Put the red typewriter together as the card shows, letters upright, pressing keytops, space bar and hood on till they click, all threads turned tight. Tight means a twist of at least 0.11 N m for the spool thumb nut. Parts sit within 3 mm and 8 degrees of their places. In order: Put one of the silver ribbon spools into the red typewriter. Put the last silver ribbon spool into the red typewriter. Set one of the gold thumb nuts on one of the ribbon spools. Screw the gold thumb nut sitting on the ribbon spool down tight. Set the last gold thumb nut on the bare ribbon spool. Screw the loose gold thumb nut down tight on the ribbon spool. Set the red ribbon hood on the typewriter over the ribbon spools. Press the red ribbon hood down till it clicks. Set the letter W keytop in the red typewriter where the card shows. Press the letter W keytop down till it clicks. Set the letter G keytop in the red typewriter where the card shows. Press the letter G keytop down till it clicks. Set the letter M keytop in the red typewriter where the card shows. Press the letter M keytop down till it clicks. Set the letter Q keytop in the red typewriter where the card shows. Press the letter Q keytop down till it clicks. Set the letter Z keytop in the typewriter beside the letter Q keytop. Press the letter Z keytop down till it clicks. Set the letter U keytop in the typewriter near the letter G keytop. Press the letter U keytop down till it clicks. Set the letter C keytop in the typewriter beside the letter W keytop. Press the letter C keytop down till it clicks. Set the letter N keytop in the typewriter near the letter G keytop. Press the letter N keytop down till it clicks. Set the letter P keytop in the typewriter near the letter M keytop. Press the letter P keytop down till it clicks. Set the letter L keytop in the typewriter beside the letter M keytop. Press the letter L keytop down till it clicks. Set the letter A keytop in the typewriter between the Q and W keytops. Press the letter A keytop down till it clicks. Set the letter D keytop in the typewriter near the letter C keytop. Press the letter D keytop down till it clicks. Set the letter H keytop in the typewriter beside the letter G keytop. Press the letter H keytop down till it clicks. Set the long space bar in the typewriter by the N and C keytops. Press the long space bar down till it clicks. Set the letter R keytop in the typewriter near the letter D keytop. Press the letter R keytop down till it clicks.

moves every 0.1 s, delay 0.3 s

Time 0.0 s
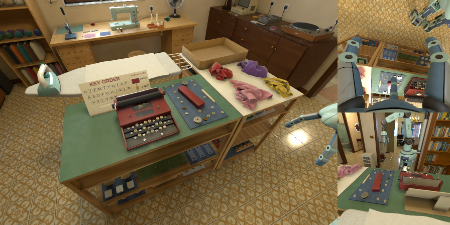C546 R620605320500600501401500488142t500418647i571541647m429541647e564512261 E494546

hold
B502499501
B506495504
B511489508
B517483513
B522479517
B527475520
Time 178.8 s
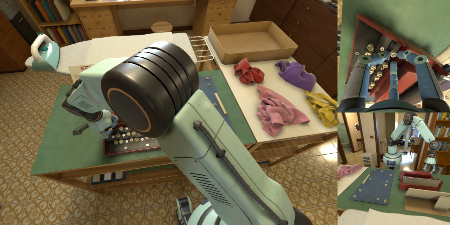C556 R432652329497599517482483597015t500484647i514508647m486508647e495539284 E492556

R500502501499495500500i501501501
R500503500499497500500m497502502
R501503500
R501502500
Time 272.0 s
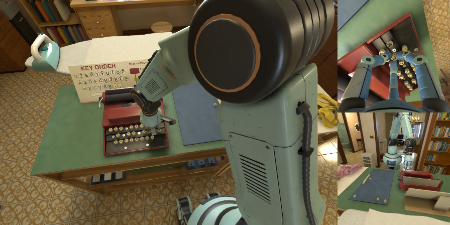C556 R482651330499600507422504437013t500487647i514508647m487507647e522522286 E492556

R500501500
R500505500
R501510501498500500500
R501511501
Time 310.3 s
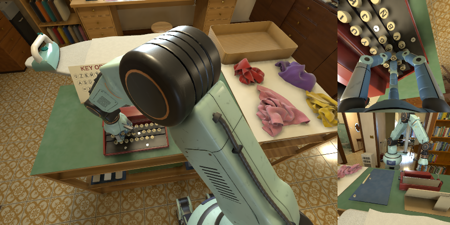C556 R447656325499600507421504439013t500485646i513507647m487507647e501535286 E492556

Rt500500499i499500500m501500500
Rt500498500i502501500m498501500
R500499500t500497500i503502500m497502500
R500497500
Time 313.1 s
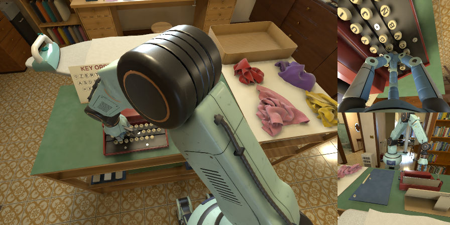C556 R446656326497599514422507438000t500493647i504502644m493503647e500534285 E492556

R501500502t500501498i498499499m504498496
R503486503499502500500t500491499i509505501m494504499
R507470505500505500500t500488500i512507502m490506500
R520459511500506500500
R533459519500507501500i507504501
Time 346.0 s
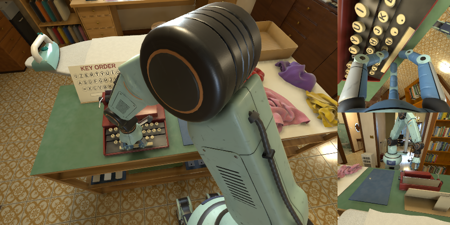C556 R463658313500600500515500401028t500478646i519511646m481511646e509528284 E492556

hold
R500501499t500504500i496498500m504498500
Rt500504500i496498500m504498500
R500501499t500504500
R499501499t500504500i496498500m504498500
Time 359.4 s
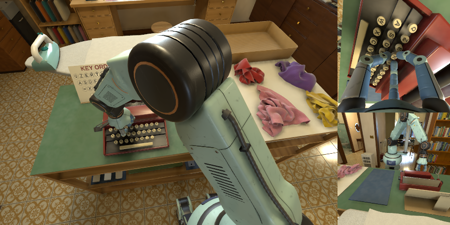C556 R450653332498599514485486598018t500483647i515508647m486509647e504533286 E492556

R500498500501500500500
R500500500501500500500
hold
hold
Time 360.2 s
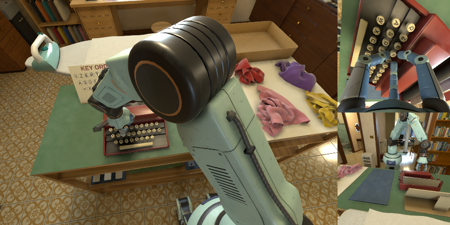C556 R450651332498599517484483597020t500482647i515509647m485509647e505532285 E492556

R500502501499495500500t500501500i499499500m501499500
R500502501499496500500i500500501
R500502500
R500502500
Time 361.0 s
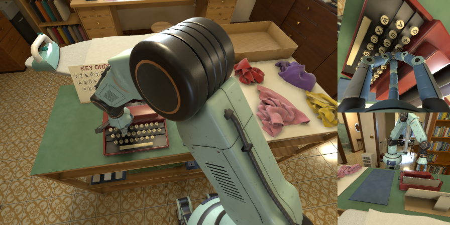C556 R449653332496599514475486596008t500488647i510506646m490506647e504533287 E492556

hold
R500500500500504500500
R500500500500508500500
R500501500500509500500
R500501500500509500500
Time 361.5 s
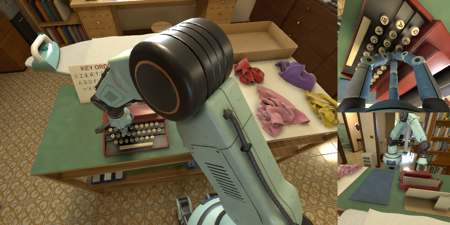C556 R449653332496599514476486596008t500488647i510506646m490506647e504533287 E492556

R500500500500510500500
R500500500500509500500
R499498500500506500500
R500496500
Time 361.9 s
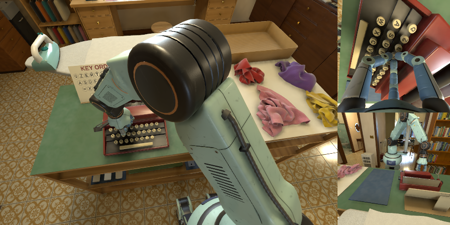C556 R450653332498599514489486598008t500488647i510506646m490506647e504533287 E492556

R500495500500499500500
R500494500500497500500
R500493500500493500500
R500493500500490500500
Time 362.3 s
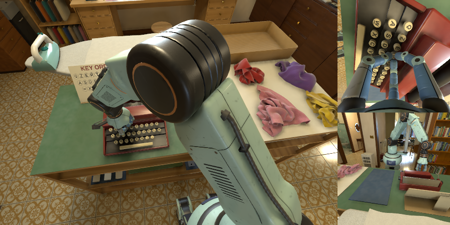C556 R450652332499599514496486599008t500488647i510506646m490506647e504533286 E492556

R500496500
R500499500500498500500
hold
hold
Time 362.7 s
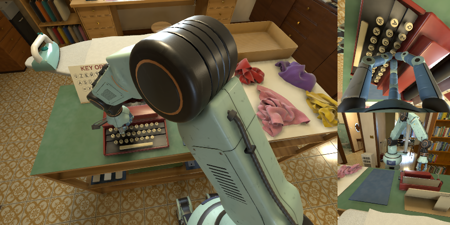C556 R449649332498599514486486598008t500488647i510506646m490506647e505531286 E492556

R500502501504500500500t500505500i496498500m504497500
R500504501509500501500
R500505500510500501500t500505500i496498500m505497500
R500505500509500501500t500505500i496498500m505498500
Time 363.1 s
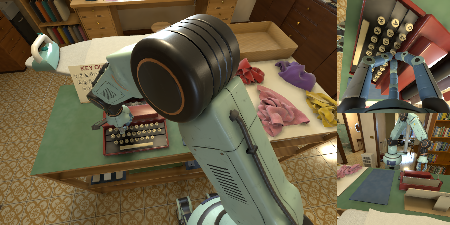C556 R449649332498599515485485598008t500488647i510506646m490506647e505531285 E492556

R500506501506500501500t500503498i497498498m504498497
R500506500t500505497i494496497m507496496
R500507499t500505497i494496497
R500510499
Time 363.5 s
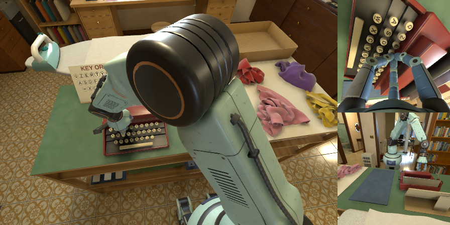C556 R450652333496596528486472595000t500493648i507505648m493504648e504531283 E492556

R500512500t500507497i490493494m511493494
R499513501t500510495i485490490m516489490
R499513502m516489490
hold
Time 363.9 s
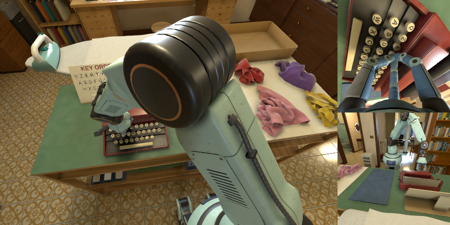C556 R449653333495596529486470594000t500496645i507506647m494506647e503531284 E492556

Ri485488490m516488489
hold
R499511503t500507497
R499506503t500497500i495494494m506493494
R500499503t500479503i513504499m487504499
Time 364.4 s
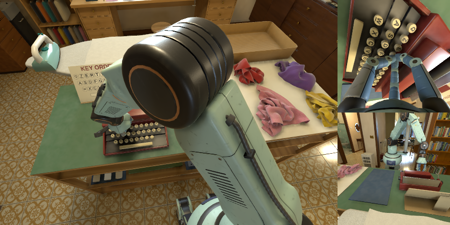C556 R449654332495595529486470594000t500498644i506507647m494507648e503531284 E492556

R502486503498499500500t500471502i525512499m475512499
R509472501497500500500t500468502i525513501m475514501
R525465500496500499500t500478500i518511500m480512500
R541468500494500499500t500491500i508505500m491505500
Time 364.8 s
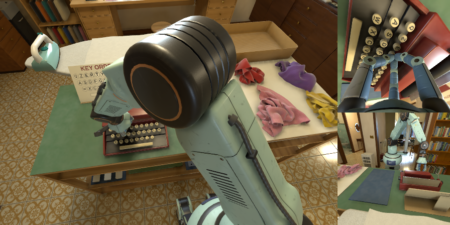C556 R450651332496596528485472595020t500481646i516509646m485509646e505530283 E492556

R553478500494500499500m497501500
R560490499494500499500t500501500
R563496499493500498500
R562499500493500498500
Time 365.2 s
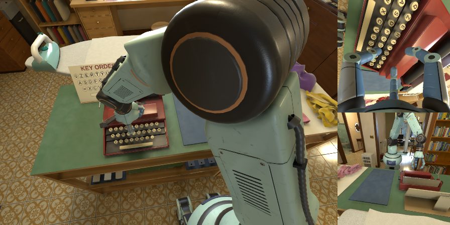C556 R466638332496598521485478596061t500461646i533519646m467519647e519520279 E492556

R562500500493501498500
R563500499494501498500
R561500499494500499500
R558500499494500499500
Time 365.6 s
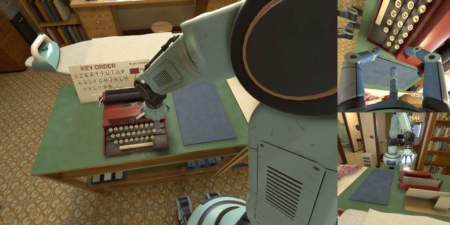C556 R493638332498599511485488598060t500461646i533519646m467519647e533514277 E492556

R551500500495500498500
R540500499496500498500
R526500500497500499500
R516500500498500499500
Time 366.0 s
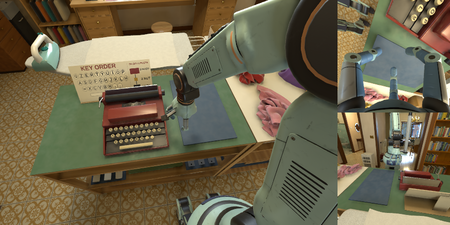C556 R518637332499600503484497599060t500461646i533519646m467519647e542512275 E492556

R508501500
hold
hold
hold
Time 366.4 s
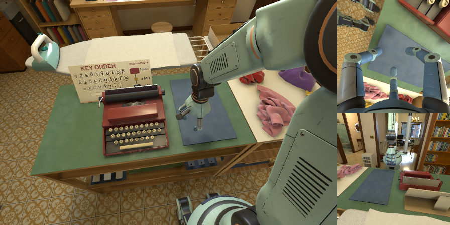C556 R527637332499600500484500599060t500461646i533519646m467519647e544511275 E492556

hold
hold
hold
hold
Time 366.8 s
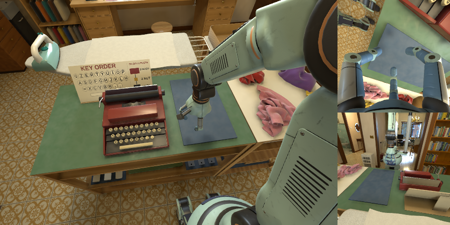C556 R527638332500600500484500599060t500461646i533519646m467519647e544511275 E492556

hold
hold
hold
hold
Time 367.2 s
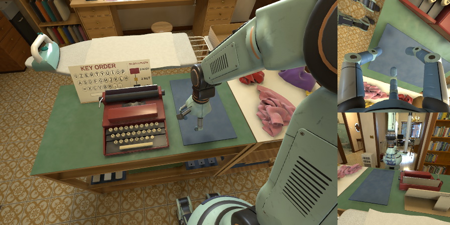C556 R527638332500600500484500599060t500461646i533519646m467519647e544511275 E492556

hold
hold
hold
hold
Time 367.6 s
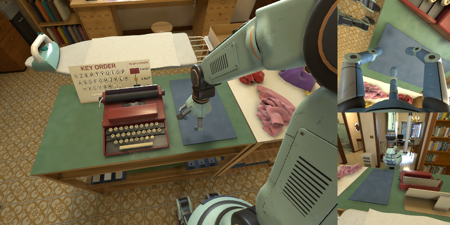C556 R527638332500600500484500599060t500461646i533519646m467519647e544511275 E492556

done
